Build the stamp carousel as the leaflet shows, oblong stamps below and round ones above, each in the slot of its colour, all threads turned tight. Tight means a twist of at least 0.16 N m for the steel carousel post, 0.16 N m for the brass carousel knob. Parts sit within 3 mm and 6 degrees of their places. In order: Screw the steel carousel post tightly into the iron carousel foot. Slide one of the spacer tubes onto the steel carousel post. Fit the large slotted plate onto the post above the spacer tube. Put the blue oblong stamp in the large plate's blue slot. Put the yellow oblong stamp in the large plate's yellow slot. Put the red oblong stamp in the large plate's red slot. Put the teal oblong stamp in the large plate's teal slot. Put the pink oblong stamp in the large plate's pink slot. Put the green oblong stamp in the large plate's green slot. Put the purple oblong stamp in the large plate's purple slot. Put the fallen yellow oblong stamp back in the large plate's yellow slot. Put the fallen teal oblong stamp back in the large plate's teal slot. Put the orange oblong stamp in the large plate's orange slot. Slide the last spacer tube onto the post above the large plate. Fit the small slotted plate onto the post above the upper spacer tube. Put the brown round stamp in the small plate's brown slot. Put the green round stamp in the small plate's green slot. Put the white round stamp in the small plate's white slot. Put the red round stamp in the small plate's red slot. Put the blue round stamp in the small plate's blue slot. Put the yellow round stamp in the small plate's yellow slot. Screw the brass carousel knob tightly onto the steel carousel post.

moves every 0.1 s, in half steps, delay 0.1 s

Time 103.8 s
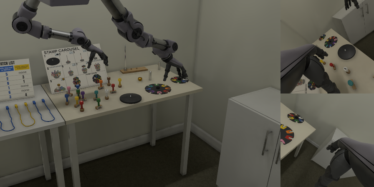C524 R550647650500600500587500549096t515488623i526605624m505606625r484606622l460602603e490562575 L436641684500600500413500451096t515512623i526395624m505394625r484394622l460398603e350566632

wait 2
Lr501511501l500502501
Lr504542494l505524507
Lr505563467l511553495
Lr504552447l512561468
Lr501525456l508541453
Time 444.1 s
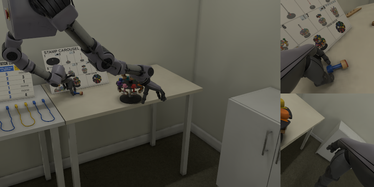C524 R519676633500600500587500548096t515488623i526605624m505606625r484606622l460602603e459591558 L391693699525597502507500400018t515477624i522431626m505456575r489460566l473462559e334602624

hold
Lt500499501i500503500
L500500500t500496501i499506500
Lt500496500i499506500
Lt500494500i499506500
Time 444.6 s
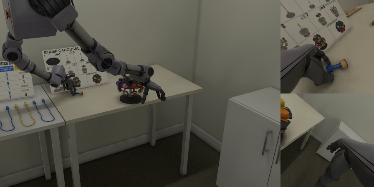C524 R519676633500600500587500548096t515488623i526605624m505606625r484606622l460602603e459591558 L392694699525597502508500400016t515476625i522433626m505456575r489460566l473462559e335603624

Lt500494500i499507500
Lt500499500i500503500
Lt501496499i500506498m500500499r500500499
Lt501493497i499508496m500500497r500500497l500500497
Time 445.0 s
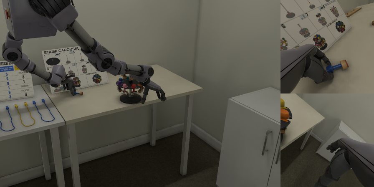C524 R519676633500600500587500548096t515488623i526605624m505606625r484606622l460602603e459591558 L392694699525597502508500400010t515472625i522438627m505456575r489460566l473462559e335603624

Lt501492498
Lt501489498i499509498m500500497r500500497
Lm500500497r500500497l500500498
Li499509498m500500497r500500497l500500498
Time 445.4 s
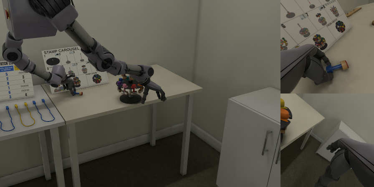C524 R519676633500600500587500548096t515488623i526605624m505606625r484606622l460602603e459591558 L392694699525597502508500400010t514472624i522439625m505456572r489460564l473462557e335603624

Lt502491498i499510497m500500497r500500497l500500498
L500498500
L500488500m500500497r500499498l500499498
L500476500
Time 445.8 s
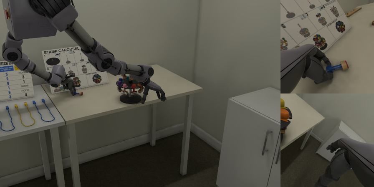C524 R519676633500600500587500548096t515488623i526605624m505606625r484606622l460602603e459591558 L392694699525597502508500400009t514471625i522438626m505456568r489460560l473462554e334603624

L500472500
L500472500m500499498r500499498l500499499
L500484500
L500494500
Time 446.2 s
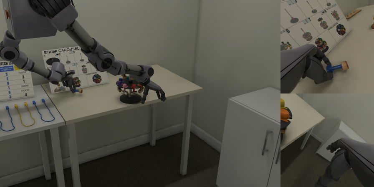C524 R519676633500600500587500549096t515488623i526605624m505606625r484606622l460602603e459591558 L392688699525597502508500400009t514471625i522438626m505456566r488459558l473461553e331601624

hold
hold
B501499500
B508495500
B520487500
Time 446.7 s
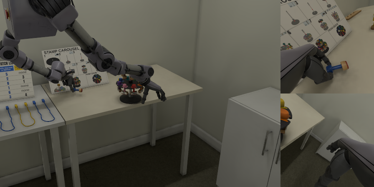C524 R520676633500600500587500548096t515488623i526605624m505606625r484606622l460602603e459591558 L392688698525597502508500400010t514471625i522438626m505455565r488458557l472461552e330600624

B533478500
B542471500
B544470500
B542472500
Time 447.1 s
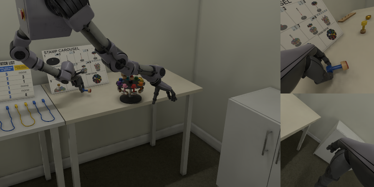C524 R537675631500600500587500548096t515488623i526605624m505606625r484606622l460602603e473591557 L409688697526597502507500400010t514471625i522438626m505455565r488458557l472461552e345600623

B532479500
B519487500
hold
L490500499500500500500
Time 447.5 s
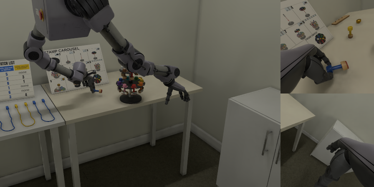C524 R553675630500600500587500548096t515488623i526605624m505606625r484606622l460602603e491591555 L425688696526597502508500400010t514471625i522438626m505455565r488458557l472461552e362600621

L496500500t503491498
hold
hold
hold
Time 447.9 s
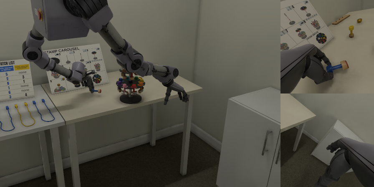C524 R551676630500600500587500548096t515488623i526605624m505606625r484606622l460602603e490591555 L423688696526597502508500400010t515471625i522438626m505455565r488458557l472461552e362600621

L496496500501500509500
L494494502501500521500
L494492502501500528500
L491490501503500534500
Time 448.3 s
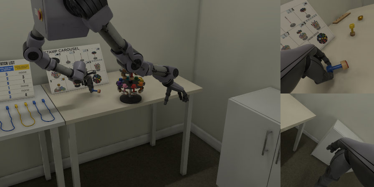C524 R551676630500600500587500548096t515488623i526605624m505606625r484606622l460602603e490591555 L422687696516599503507501400010t515471625i522438626m505455565r488458557l472461552e362601621

L488488500502500537500
L487488501500500538500
L489490502502500537500
L489490502502500537500
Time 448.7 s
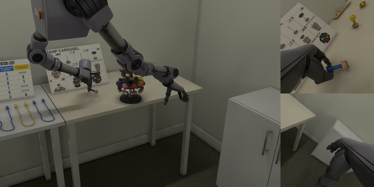C524 R551676630500600500587500548096t515488623i526605624m505606625r484606622l460602603e490591555 L418684696490599504507504400010t515471625i522438626m505455565r488458557l472461552e367603620

L489492502502500537500
L487492501502500537500
L487492501503500538500
L488492500503500538500
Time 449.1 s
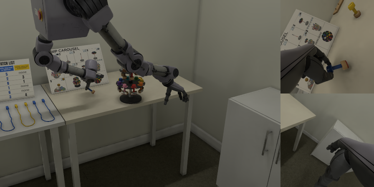C524 R551676630500600500587500548096t515488623i526605624m505606625r484606622l460602603e490591555 L414682697464593506505508400010t515471625i522438626m505455565r488458557l472461552e375607620

L489492502502500537500
L488492503502500537500
L487492501502500537500
L487492501503500538500
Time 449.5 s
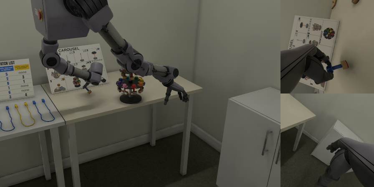C524 R551676630500600500587500548096t515488623i526605624m505606625r484606622l460602603e490591555 L411680697440580507502511401010t515471625i522438626m505455565r488458557l472461552e384609620

L487494501502500537500
L487494501502500537500
L485494502502500537500
L487494501501500535500
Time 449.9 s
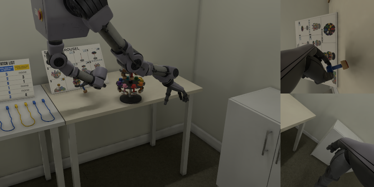C524 R551676630500600500587500548096t515488623i526605624m505606625r484606622l460602603e490591555 L407678698421560509499513401010t515471625i522438626m505455565r488458557l472461552e392610621

L489496502502500529500
L493498500501500521500
L496498500500500512500
hold
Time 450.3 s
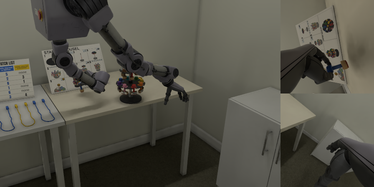C524 R551676630500600500587500548096t515488623i526605624m505606625r484606622l460602603e490591555 L405676698410544509496513401010t515471625i522438626m505455565r488458557l472461552e399610623

hold
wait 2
L499500498
L497502499
L497502499
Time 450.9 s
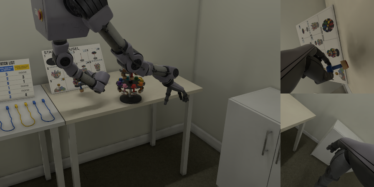C524 R551676630500600500587500548096t515488623i526605624m505606625r484606622l460602603e490591555 L405676698410543509496513401010t515471625i522438626m505455565r488458557l472461552e400610623

hold
hold
L501512502
L502526503
L505526504
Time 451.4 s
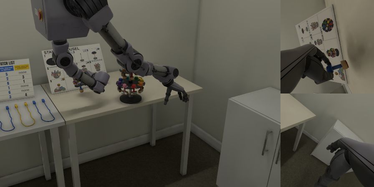C524 R551676630500600500587500548096t515488623i526605624m505606625r484606622l460602603e490591555 L404677698410543509496513401010t515471625i522438626m505455565r488458557l472461552e400610624

L504520502
L501514502
L498512501
hold
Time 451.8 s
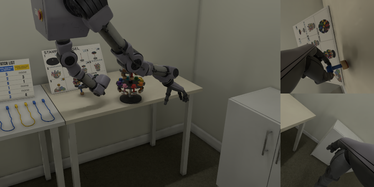C524 R551676630500600500587500548096t515488623i526605624m505606625r484606622l460602603e490591555 L405682698410543509496513401010t515471625i522438626m505455565r488458557l472461552e405610626

L500502500t501494498i499508497
Lt501498499i500503499
Lt501500500i500499500
Lt501500500
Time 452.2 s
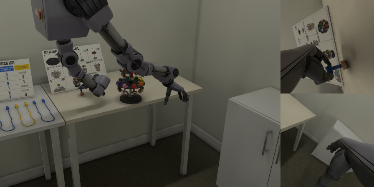C524 R551676630500600500587500548096t515488623i526605624m505606625r484606622l460602603e490591555 L405683699410543509496513401011t515472625i522438626m505455565r488458557l472461552e406610626

Lt500501500i500499500
Lt500501500i500499500
Lt500503500i500497500
Lt500505500i501493500m500501503r500501503l500501502
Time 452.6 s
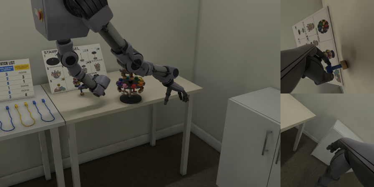C524 R551676630500600500587500548096t515488623i526605624m505606625r484606622l460602603e490591555 L405683698410543509496513401013t515474625i522436626m505455565r488458557l472461552e406610626

Lt500507500i501491500m500501505r500501505l500501504
Lt500504500i500494499m500501507r500502506l500502505
Lt500501500m500500506r500501505l500501505
Lm500500504r500501504
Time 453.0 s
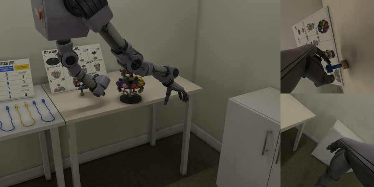C524 R551676630500600500587500548096t515488623i526605624m505606625r484606622l460602603e490591555 L405683698410543509496513401022t515480625i523428626m505457569r489459562l473462556e406610626

L503498501m500500503r500500503l500500502
L518488498
L534474497
L538458497
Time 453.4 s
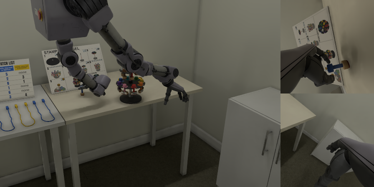C524 R551676630500600500587500548096t515488623i526605624m505606625r484606622l460602603e490591555 L406682698410543509496513401022t515479625i523428625m505457574r489460566l473463559e406610626

L536446496
L526442495
L519444497i500501500
L511466498
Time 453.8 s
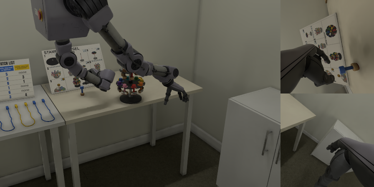C524 R551676630500600500587500548096t515488623i526605624m505606625r484606622l460602603e490591555 L414671698410543509496513401022t515479625i523428625m505457574r489460566l473463559e404611623

L503488501
hold
hold
Li500499500
Lt500503500i500495501m500500504
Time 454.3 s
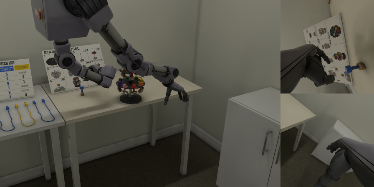C524 R551676630500600500587500548096t515488623i526605624m505606625r484606622l460602603e490591555 L415667698410543509496513401021t515479625i523429625m505457574r489460566l473463559e403611622

Lt500513501i501484502m500495522
Lt500525500i502477501m500472544
Lt500528499i503472498m500448545
Lt500522497m500447528
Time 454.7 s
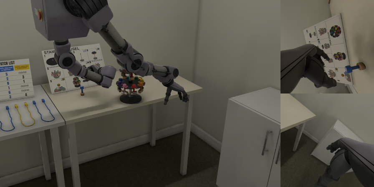C524 R551676630500600500587500548096t515488623i526605624m505606625r484606622l460602603e490591555 L415667698410543509496513401054t515496626i524410627m505445608r489460566l473463559e403611622

Li501489497m500461508
Lm500481500
hold
hold
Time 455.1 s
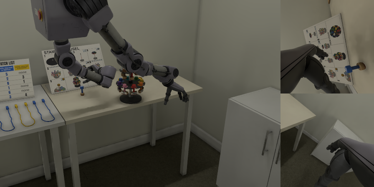C524 R551676630500600500587500548096t515488623i526605624m505606625r484606622l460602603e490591555 L415667698410543509496513401096t515512623i526397625m505396625r489460566l473463559e403611622

hold
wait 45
L497500499499500491500t500493502i500499500m500502500
L493498500497500481500t500490502i500503500m500505500
L487498501496502472500t500487501i499506500m500509500
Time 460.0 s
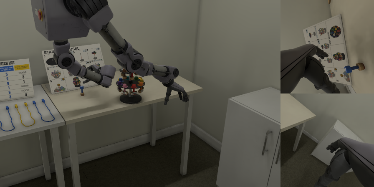C524 R551675630500600500587500548096t515488623i526605624m505606625r484606622l460602603e490591555 L415667697412547509497513401096t515510624i526398626m505394625r489460566l473463559e402611622

L486498500495502465500t500488500i499509500m500511500
L486498500496502464500t500490499i499510499m500511500
L487498501496502464500t500490500i499510500m500511500
L484498501495502463500t500490500i499510500m500511500
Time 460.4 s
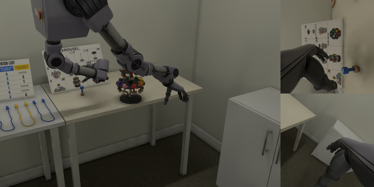C524 R551676630500600500587500549096t515488623i526605624m505606625r484606622l460602603e490591555 L412667697427568508498510401071t515495624i524410625m505407625r489460566l473463559e389610620

L484498501495502463500t500489500i499510500m500511500
L484498501496502464500t500488500i499511500m500511500
L484498501495502463500t500491500i499511500m500511500
L482500502495502463500t500498500i500505500m500506500
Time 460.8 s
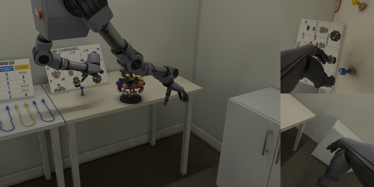C524 R551676630500600500587500549096t515488623i526605624m505606625r484606622l460602603e490591555 L410668698448585507499507400045t515482624i523422626m505421625r489460566l473463559e374606621

L482500502495502463500t500498500i500505500m500505500
L484500501495500463500t500501500i500502500m500501500
L482500502495502463500t500495499i500504499m500502499r500500498l500500499
L484500501495502463500t500499500i500501500m500502500r500500501l500500501
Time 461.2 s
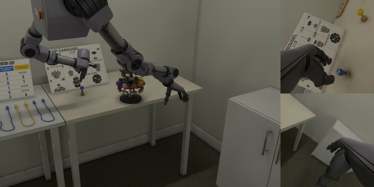C524 R551676630500600500587500549096t515488623i526605624m505606625r484606622l460602603e490591555 L407668698473596504500504400037t515480624i523428626m505427625r489460566l473463559e358597625

L484500501495502465500t500499500i500501500m500501500r500500501l500500501
L487502501495502470500t500496500i500503500m500502500r500500499l500500499
L491502501496500479500t500501500i500499500m500499500r500499500l500499500
L494500499499500487500t500500501i500499500m500501500r500499500l500499500
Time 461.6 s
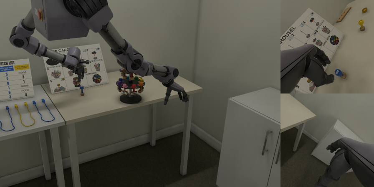C524 R551676630500600500587500549096t515488623i526605624m505606625r484606622l460602603e490591555 L405668698497600500498500400032t515476624i522431625m505428625r489460565l473463559e345585632

L499500498500500496500t500502500r500500501l500500501
hold
hold
L504520502
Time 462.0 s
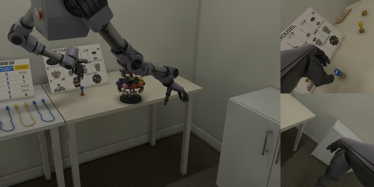C524 R551676630500600500587500548096t515488623i526605624m505606625r484606622l460602603e490591555 L405669698500600500498500400034t515478624i523429625m505429625r489460566l473462560e343582633

L508542502
L512552500
L510546501
L506540501503500501500
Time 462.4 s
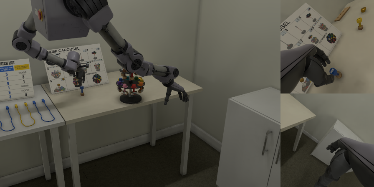C524 R551676630500600500587500548096t515488623i526605624m505606625r484606622l460602603e490591555 L406677698500600499499499400034t515478624i523429625m505429625r489460566l473462560e348589629

L502532499
L502518499
hold
hold
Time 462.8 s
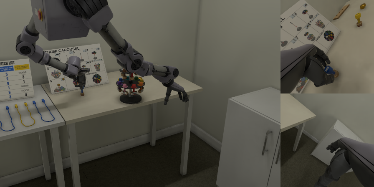C524 R551676630500600500587500548096t515488623i526605624m505606625r484606622l460602603e490591555 L407682698500600501498501400034t515478624i523429625m505429625r489460566l473462560e353594626

Lt500499500i500502500m500501500
Lt500496500i500505500m500504500
hold
Lt500496500i500505500m500504500
Lt500497500i500505500m500504500
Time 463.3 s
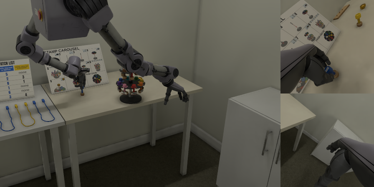C524 R551676630500600500587500548096t515488623i526605624m505606625r484606622l460602603e490591555 L407682698500600501498501400028t515475624i522433625m505432625r489460566l473462560e353594626

Lt500497500i500505500m500504500
Lt500497500i500505500m500504500
Lt500497500i500505500m500504500
Lt500501500i499505500m500504500
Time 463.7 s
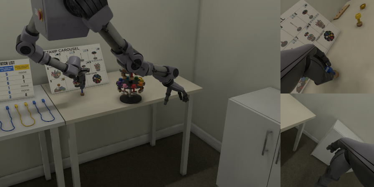C524 R551676630500600500587500548096t515488623i526605624m505606625r484606622l460602603e490591555 L407682698500600501498501400020t515472624i522439626m505437625r489460566l473462560e353594626

Lt500498499i500502499m500500499
Lt501492498i500502499m500501499r500500498l500500498
Lt501486497i500503499m500502499r500500497
Li500504499m500504499l500500497
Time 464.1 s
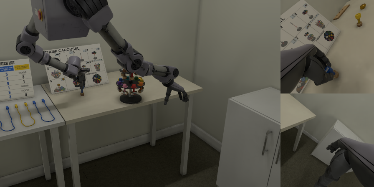C524 R551676630500600500587500548096t515488623i526605624m505606625r484606622l460602603e490591555 L407682698500600501498501400018t515471624i522440625m505437625r489460565l473462559e353594626

Li499507498m500506498r500500497
Lr500500497l500500498
Ll500500498
Lr500500497l500500498
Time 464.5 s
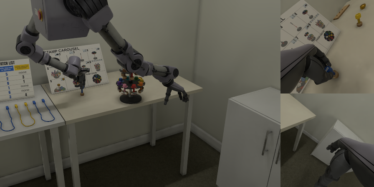C524 R551676630500600500587500548096t515488623i526605624m505606625r484606622l460602603e490591555 L407682698500600501498501400017t515470624i522440626m505437625r489460561l473462556e353594626

L500496500
L500478500t501492498i500505498m500505498r500499497l500499498
L504456502500502500500t501493498r500499497l500499498
L531448504500506500500m500504499l500499498
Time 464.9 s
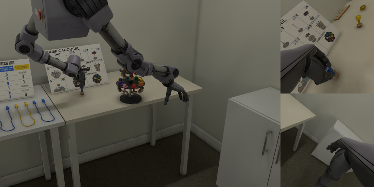C524 R551676630500600500587500548096t515488623i526605624m505606625r484606622l460602603e490591555 L407679698500600501498501400017t515470624i522440625m505437625r488459558l473462554e352593626

L565448506500508500500t501493499i500504499r500499499
L591452508499510498500t501493499i500503499m500503499l500499499
L595454511497512499500t501494499r500499501
L595456511498514501500
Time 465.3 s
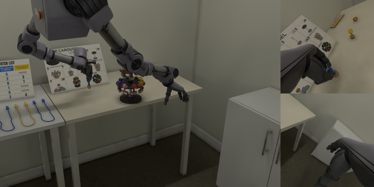C524 R551675630500600500587500548096t515488623i526605624m505606625r484606622l460602603e490591555 L421668699500600500492500400017t515471624i522440625m505438625r488458557l472461552e354593629

L596456510500514500500l500500501
L595458508500512500500m500502499
L596456510500512500500
L597456511500512500500r500501501
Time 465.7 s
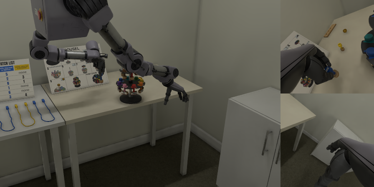C524 R551676630500600500587500548096t515488623i526605624m505606625r484606622l460602603e490591555 L442659701500600500482500402018t515471624i522440625m505438625r488458558l472461553e368601631

L597456511500512500500
L596458510500514500500
L595458511500514500500
L595456511500512500500
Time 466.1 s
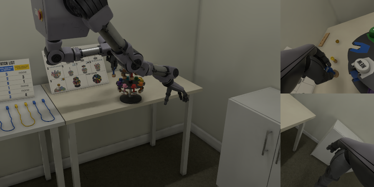C524 R551676630500600500587500548096t515488623i526605624m505606625r484606622l460602603e490591555 L462650703500600500473500404018t515471624i522440625m505437625r488459558l472461553e387607631

L589458509502512499500
L575466506501510497500
L555474505499508498500
L531486504
